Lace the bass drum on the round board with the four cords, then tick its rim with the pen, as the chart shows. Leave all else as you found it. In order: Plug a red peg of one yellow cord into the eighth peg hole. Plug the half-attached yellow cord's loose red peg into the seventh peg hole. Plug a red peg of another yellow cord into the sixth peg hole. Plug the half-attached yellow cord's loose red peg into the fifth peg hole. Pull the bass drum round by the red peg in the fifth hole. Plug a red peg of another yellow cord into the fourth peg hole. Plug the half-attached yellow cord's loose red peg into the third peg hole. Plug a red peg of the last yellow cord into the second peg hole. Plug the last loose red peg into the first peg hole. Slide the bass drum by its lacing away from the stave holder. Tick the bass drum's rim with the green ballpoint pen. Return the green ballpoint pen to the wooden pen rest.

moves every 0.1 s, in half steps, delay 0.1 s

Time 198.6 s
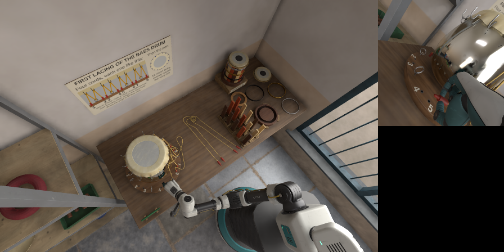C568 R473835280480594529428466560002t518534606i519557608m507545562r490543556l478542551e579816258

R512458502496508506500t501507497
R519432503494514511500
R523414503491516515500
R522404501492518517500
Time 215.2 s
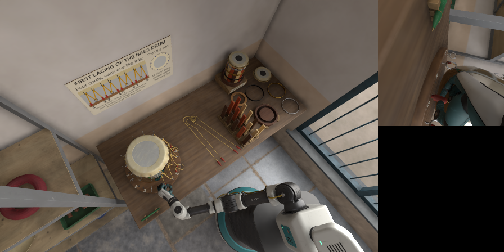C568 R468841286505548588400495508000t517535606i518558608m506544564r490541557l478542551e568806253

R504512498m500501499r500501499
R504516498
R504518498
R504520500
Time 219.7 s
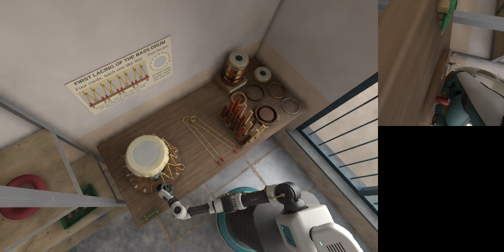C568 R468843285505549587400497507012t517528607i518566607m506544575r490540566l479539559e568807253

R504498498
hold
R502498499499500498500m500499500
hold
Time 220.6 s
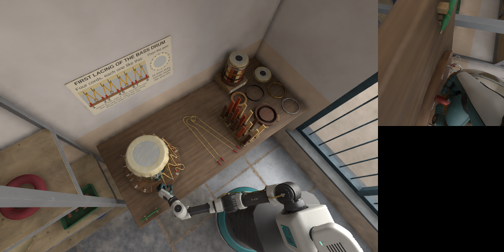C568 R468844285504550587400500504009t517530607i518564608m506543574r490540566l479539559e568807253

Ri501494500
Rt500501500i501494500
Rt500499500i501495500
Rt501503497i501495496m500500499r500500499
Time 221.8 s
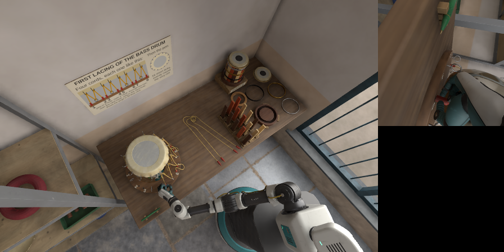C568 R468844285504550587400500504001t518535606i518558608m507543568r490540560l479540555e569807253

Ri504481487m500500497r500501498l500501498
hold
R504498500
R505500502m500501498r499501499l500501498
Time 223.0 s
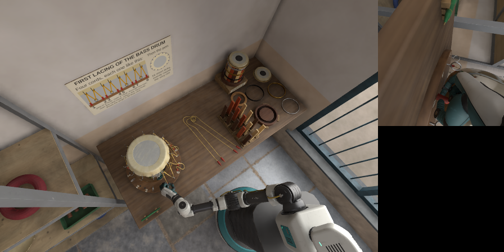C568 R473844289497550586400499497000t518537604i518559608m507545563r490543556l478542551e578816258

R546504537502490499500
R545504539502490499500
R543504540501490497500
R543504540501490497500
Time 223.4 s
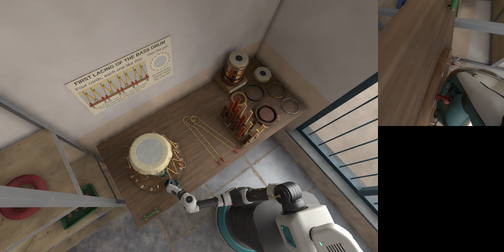C568 R480844295491550586400498490000t519537604i519559608m507545563r490543556l478542550e588822265

R542504541501490497500t501514493
R540504542501490497500
R540504542501490497500
R539504544502490499500
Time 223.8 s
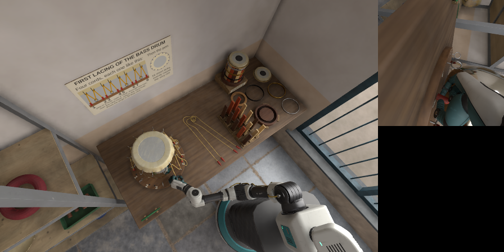C568 R486844301485551585402499483000t519537604i519559608m507545563r490543556l478542550e596825273

R539506544502490499500
R537506545501490497500
R535506546501492497500
R534506548501492497500t502515491
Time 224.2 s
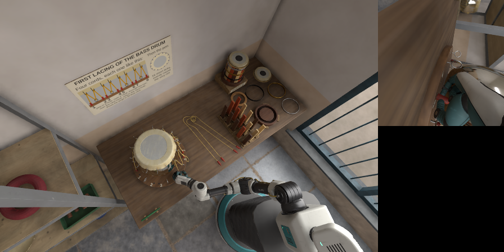C568 R491844308478550584403499476000t518537604i519559608m507545563r490543556l478542550e604825283

R533506547501490497500
R534506548501490497500
R532506549502490499500
R530506550504490498500
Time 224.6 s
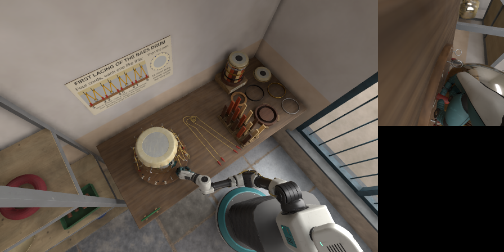C568 R496844316472550582405498469000t519538604i519560607m507545563r490543556l478542550e611823295

R528504549501490497500
R529504551501490497500
R527506552501490497500
R525506552501490497500
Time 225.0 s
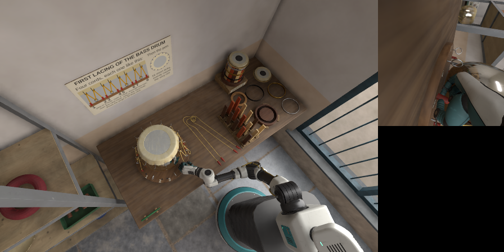C568 R500844324466550580408499462000t519538604i519559607m507545563r490543556l478542550e617817307

R522506551501492497500
R522504551501492497500
R521506550499490498500t500512494i504479485
R521510548499490498500t500513494i504481486
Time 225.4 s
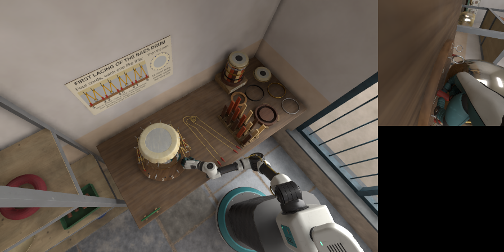C568 R502843332461549578410499456000t520542602i519554608m506546561r490543556l478542550e621808319

R518512547499492498500t500513493i504482486
R517514545499494498500t501515491i503484489
R511510536
R507502527500496500500
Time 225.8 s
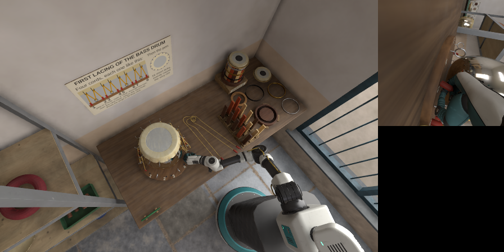C568 R504844339457550575413499451000t519542604i520550606m507546563r490543555l478542550e622801327

Rt502515490i504483488
hold
hold
R502496499t502516490
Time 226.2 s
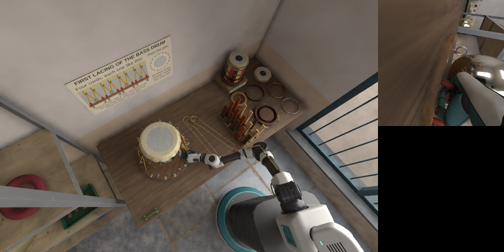C568 R505844341457550575413500450000t519542604i519550607m507545563r490543555l478542550e622799328

hold
hold
hold
hold
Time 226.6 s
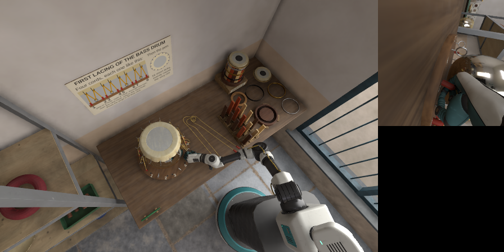C568 R505844340457550575413500450000t519542604i519550607m507545563r490543555l478542550e622799328

hold
hold
R502496499500500500500
hold
hold
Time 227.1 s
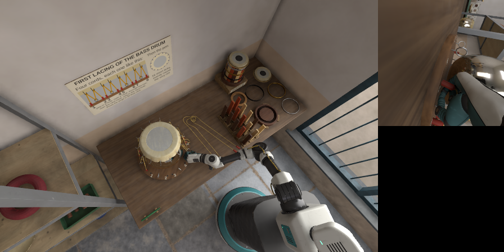C568 R505844340457550575413500450000t519542604i519550607m507545563r490543555l478542550e622800327

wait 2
Rt501511493i503489491m500500502r500499502l500499501
Rt500498500i500503498m500500504r500499503l501498505
Rt499488502i498514501m500497508r500498508
Rt499487502i498515501m500499506r500498506l501498507
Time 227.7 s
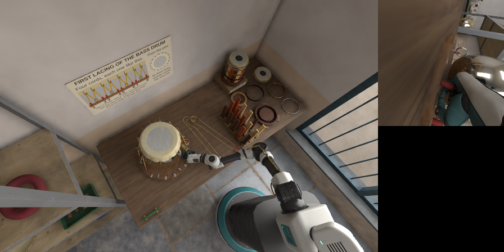C568 R505844340457550575413500450000t518540604i519555606m507545567r490542559l479540554e622799327

Rt499488502m500500505r500499504l500499505
Rm499500505r500500504
Ri500501500m499500507r500500505
Rr500500505
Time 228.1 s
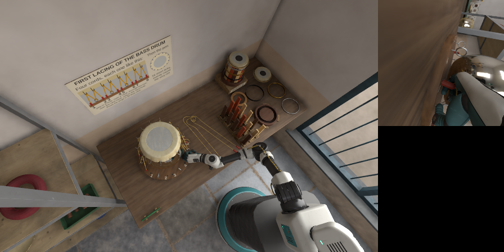C568 R505844340457550575413500450012t517528606i517566608m506544575r490541566l478539559e622799328

Rr500500504
Rm500500501
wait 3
Rm501499499r500500499
hold
Rm501499498
R501496502m500500497r500499498
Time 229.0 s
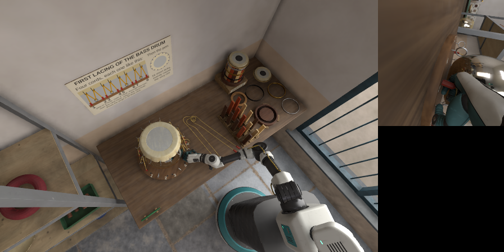C568 R505844340457550575413500450012t517528606i518566608m507543577r490540568l478539559e622799328

hold
Rr500499498
R502496499
R503494497r500500499
R506490493m500501499
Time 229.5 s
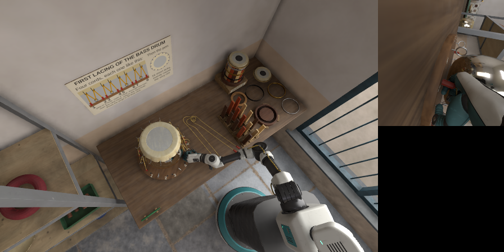C568 R505844341457550575413500450012t517528606i518566608m506543574r490539566l478539559e622799328

R510486487r500501499
R512472477498508501500
R516456467498516501500m499500500
R517442460500524500500
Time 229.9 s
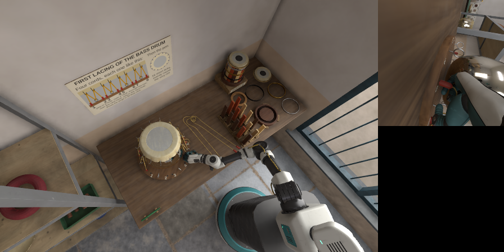C568 R507841338459550576412499453012t517528606i518566608m506544573r490540565l478539559e623798329

R520434456500530500500r500500501
R517438460500528500500
R514450468500522500500
R508466479501514502500m500499500
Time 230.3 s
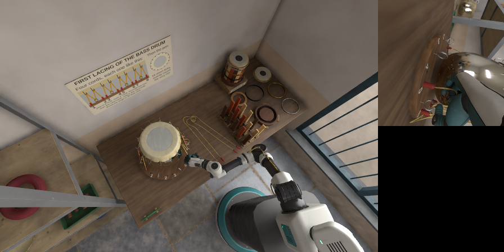C568 R511830331474551582405500470012t517528606i518566608m506544574r490540566l478539559e621805323

Ri500499500m501499500
R501488493501500502500
R502490495m501500500
hold
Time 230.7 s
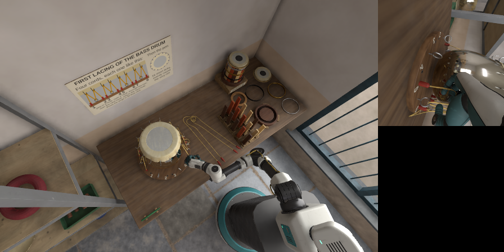C568 R512828329478550584403500475012t517528606i517566608m506543575r490540566l478539559e620807321

hold
Ri500499499m500500499
hold
hold
hold
hold
hold
hold
Rm500500498
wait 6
Rm499500500
Rr499500501
hold
hold
hold
hold
Rm501500499
Rr501500500
hold
hold
Rr500500499
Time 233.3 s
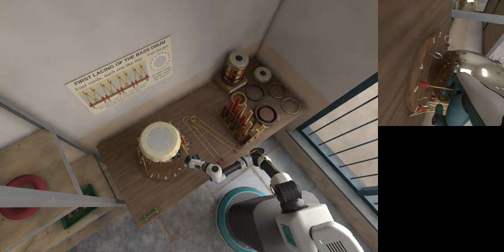C568 R512828329478550584403500475012t517528606i517566608m506543575r490540567l478539559e620807321

hold
hold
hold
Ri500499500
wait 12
Rr500500501
hold
hold
Rm500499500
hold
hold
Rm500497500r500498501l501499501
Rm500501504r500501504l501501503
Rm499501504r499500504l500500503
Rm499501504r499501504l499500503
Rm499502504r499501504l499500503
Rm500502504r499501504l499500504
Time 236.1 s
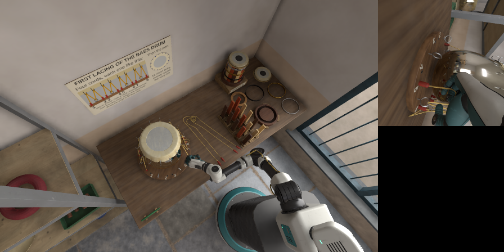C568 R512827329478550584403500474012t517528606i517566608m505543580r489540571l478538563e620807321

Ri500500499m500502504r499501504
Rm500502504r499501504l499501504
Rm500502504r500502504l499501504
Ri500499500m500502504r500502504
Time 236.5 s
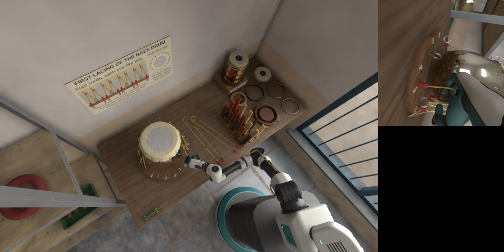C568 R512827329478550584403500474013t517528606i518567608m505545585r488541576l477539567e620807321

Rm500502504r500502504l500501504
Rm500503504r500502504l500502504
Rm500503504r500502504
Rm500503504r500502504l500502504
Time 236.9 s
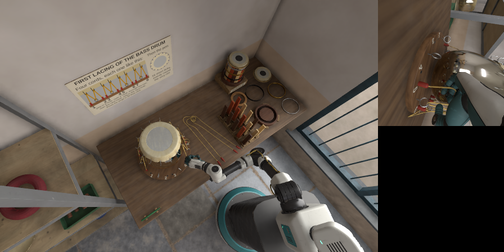C568 R512827329477550584403500474014t517528606i518567608m505548590r488544581l476541573e620807321

Rm500503504r500502504l500502503
Rm500503504r500503504l500502503
Rm499503504r500503504l500502503
Rm499504504r500503504l500502503
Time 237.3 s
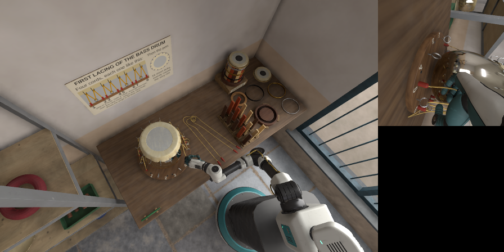C568 R512827329477550584403500474016t517528606i518566608m505551596r488546586l476543576e620807321

Rm500504504r500503504l500503503
Rm500504504r500503504l500503503
Rm500504504r500503504l500503503
Rm500504504r500504504l500503503
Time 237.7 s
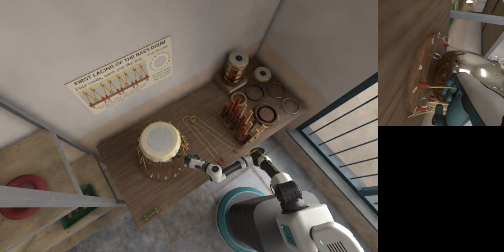C568 R512827329477550583403499474018t517528606i518566608m505556600r488550591l476546580e620806321

Rm500505504r500504504l500503503
Rm500505504r500504504l500503503
Rm500505503r500504504l500503503
Rm500505503r500504503l500504503
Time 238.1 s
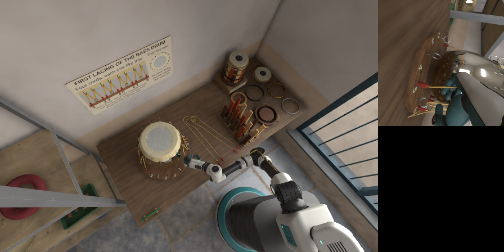C568 R512827329477550583403499474021t517528606i518566608m504561605r488554596l476550584e620806321

Rm500505503r500504503l500504503
Rm500505503r500505503
Ri501497501m500497501r500497501l500497501
Rm500497501r500497501l500497501
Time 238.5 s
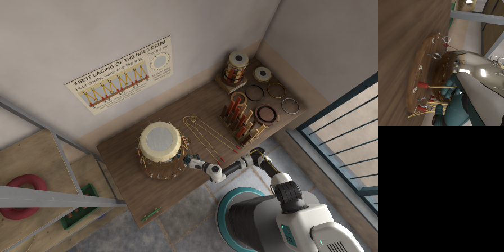C568 R512827329477550583403499474024t517528606i518566608m504566609r488559600l476554587e620806321

Ri501497501m500497501r500497501
Ri501497501m500497501r500497501l500497501
Ri501497501m500497501r500497501
Ri501497501m500497501l501497501
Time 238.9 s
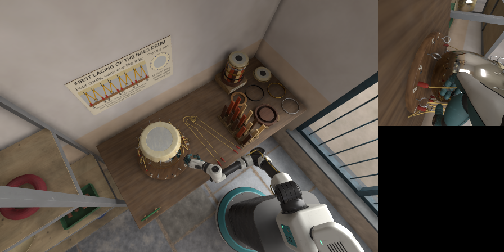C568 R512827329477550583403499474020t517528606i519563610m504562610r488554601l476550589e620806321

Ri501497501m500496501r500499502l501498500
Ri501497501r500500502l501498500
Ri501497501m500498501r500501502l501498501
Ri501497501m500499502r500502502
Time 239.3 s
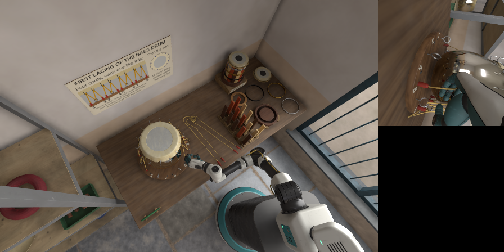C568 R512827329477550583403499474016t517528606i521559611m504558612r488552603l477547589e620806321

Ri500497500m500500502r500502502l500500501
Ri500497500m500500502r500501502l500501502
Ri500497500m500501502r500501502
Ri500497500m500501502r500501502
Ri500497500m500501502r500502502l500501502
Ri500497500m500501502r500502502
Ri500497500m500501502r500502502l500501502
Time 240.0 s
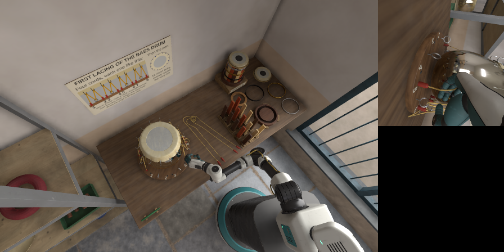C568 R512827329477550583403499474015t517528606i521554613m504560618r489555608l477548594e620806321

Ri500497500m500502502r500501502l500501502
Ri500497500m500502502r500501502
Ri500497500m500502502r500502502l500501502
Ri500497500r500502502
Ri500497500m500502502r500502502l500501502
Ri500498500
R498496496i500499501m500502502r499502502l499501502
R495494493l499501502
R492492492i500499501m500502502r500502502
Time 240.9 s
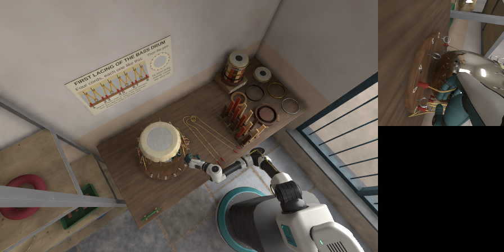C568 R511827329477550583403499474016t517528606i521553615m504564622r488557611l476550598e620807320

R492492491i500500501r500502502l500501502
R492494491i500500501m500502502l500502502
R492494491i500501501r500502502
R492492492i500501501m500502502l500502502
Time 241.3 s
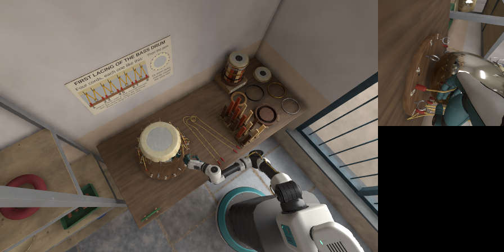C568 R509826327477550583403499474017t517528606i521554617m504566624r488559613l476552601e618810317

R492492492i500501501r500502502
R492492491i500500501r500502502l500502501
R492492491501498502500i500500501l499502501
R492490491i500500501r500502502l499502501
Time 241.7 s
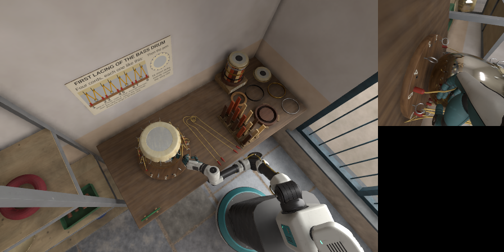C568 R507826326477550584403500474019t517528606i521556619m504568625r488561616l476554602e616812314

R493490490i500500501
R494490487i500501501r500502502l500500501
R494490487i499501501r500503502l500500501
R494490487i499501501l500501501
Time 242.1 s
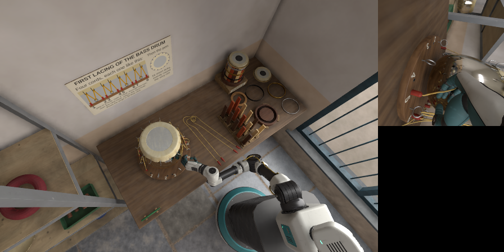C568 R506825325477550583404499473020t517528606i521558621m504568625r488562618l475555604e614814311

R494490487r499503502l500501501
R494490487i500500501r499503502l500502501
R494490487i500500501r499503502
R494490487i500501501r500503502l500501501
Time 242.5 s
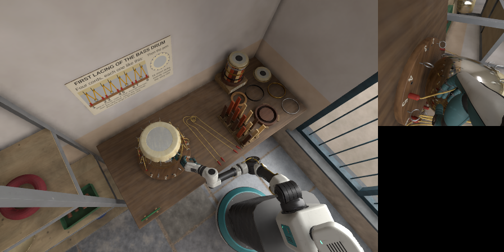C568 R504824323476550584404499473022t517528606i521561623m504568625r488564620l475557605e613816308

R494490487i500501501r500503501
R494490487i500502501r500503501l499501501
R495492489l499501501
R493492490i500501501l499502501
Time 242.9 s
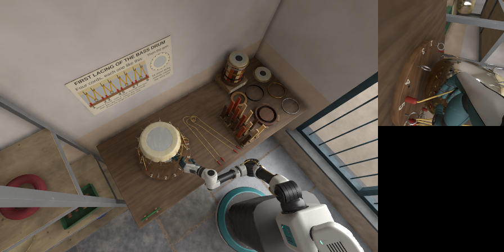C568 R503823321476550583404499473023t517528606i521564625m504568625r488566621l474558606e611818305

R493492490r499505501
R495492489r499507502l500502501
R497492493
Rr499507502l500501501
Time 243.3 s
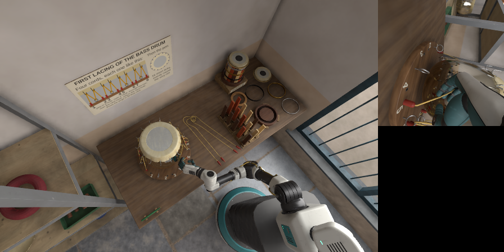C568 R501823319476550583404499473024t517528606i521565626m504568626r488566622l473560607e609819302

Rr499506501l500501501
R502496499r499505500
Rr499504500l499502501
Rr499504499l499502501
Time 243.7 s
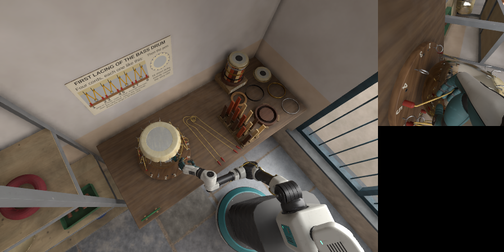C568 R502823319476550583404499473024t517528606i521564625m504568626r487567622l473561608e610819302

hold
Rr500504500
Rr500505501
Rr501504501
Rm500503500r499497501l501494499
R500496500r499494499
Rl501494499
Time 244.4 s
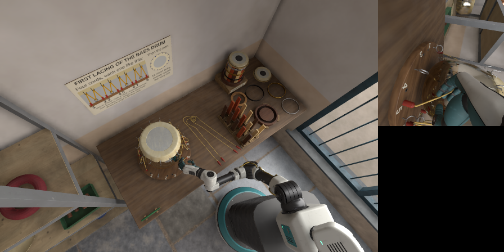C568 R501822319476550583404499473025t517528606i521564625m504570626r487565621l473559609e609819303

R500496500l502494498
Rl502494498
Rm499501500l502494498
Rm499502499l502495498
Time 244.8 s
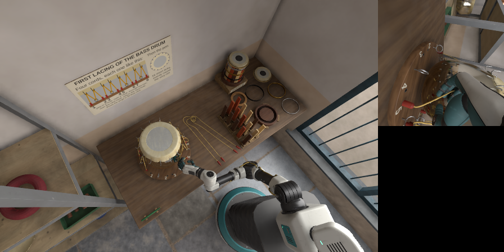C568 R501822319476550583404499473025t517528606i521564625m504570625r487562620l475552606e609819302

Rm498503499l502495497
Rm498504500l503495497
Rm499505501l502495497
Rl502495497
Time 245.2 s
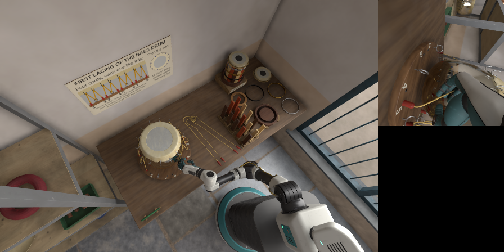C568 R501822319476550583404499473025t517528606i521564625m503571624r487561620l478546603e609819303

Rm500503502l502495497
Rm501502501l502495497
Rm502501501l502496497
Rm502501501l501498498
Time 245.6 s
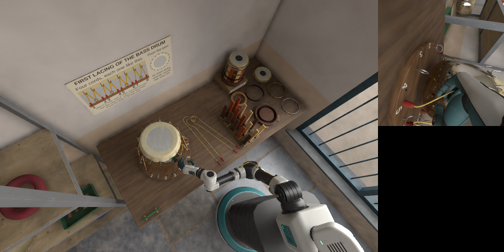C568 R501822319476550583404499473026t517528606i521564625m504572625r487561620l480539599e609819303

Rl501499498
Rm500500501
Rm498500500l501499498
Rm498499499
Rm498500499
Rm498501499l500499498
Rm498502499
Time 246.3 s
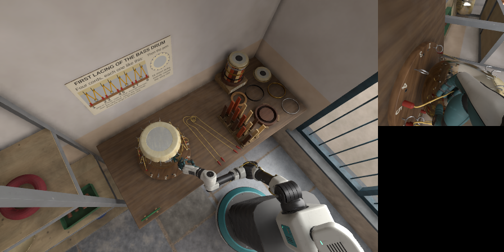C568 R501822319476550583404499473025t517528606i521564625m504570625r487561620l481538596e609819303

Rm499503500
R507494501m500505501l500499498
R513494501m502505502
R520494502
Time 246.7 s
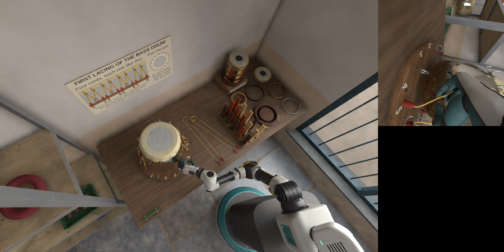C568 R502822319476550583404499473026t517528606i521564625m503573625r487561620l481536593e610818304

R523496503m502500501l501499498
R523496503m500497500
R519496503
R512496502l500500498
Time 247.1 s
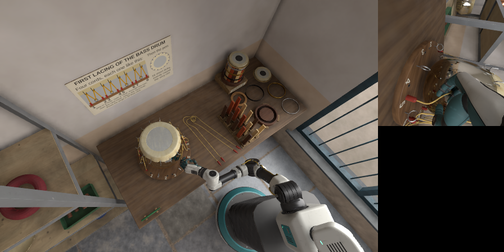C568 R506822320476550583404499473026t517528606i521564625m505573626r487561620l482535591e614816308

hold
Rm500499499
Rl500499498
hold
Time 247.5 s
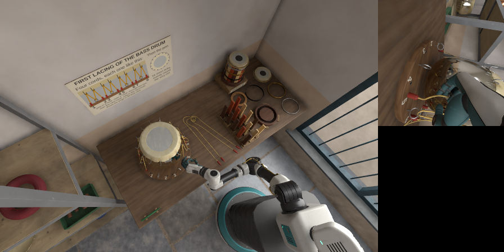C568 R507822320476550583404499473025t517528606i521564625m504571625r487561620l482535589e614816309

Rl500499498
Rl500500498
Rm500502500r501493497
Rl500500498
Rr501493497l500500498
